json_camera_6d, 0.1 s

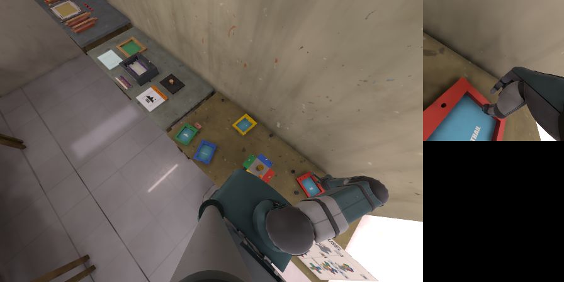R 773 287 1010, 4 45 89, 91 -39 16, 17, tips 15 24 124, 15 69 125, 7 43 74. Base. Camera 1892, 0 -36 -93
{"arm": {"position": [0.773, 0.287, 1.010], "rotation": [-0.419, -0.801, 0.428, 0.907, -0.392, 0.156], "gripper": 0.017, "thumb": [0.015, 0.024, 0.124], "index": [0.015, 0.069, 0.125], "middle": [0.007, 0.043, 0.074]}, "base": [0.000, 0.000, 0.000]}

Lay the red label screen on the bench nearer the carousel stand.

{"arm": {"position": [0.773, 0.293, 1.023], "rotation": [-0.420, -0.800, 0.428, 0.906, -0.392, 0.157], "gripper": 0.004, "thumb": [0.017, 0.038, 0.121], "index": [0.017, 0.055, 0.122], "middle": [0.007, 0.043, 0.072]}, "base": [0.000, 0.000, 0.000]}
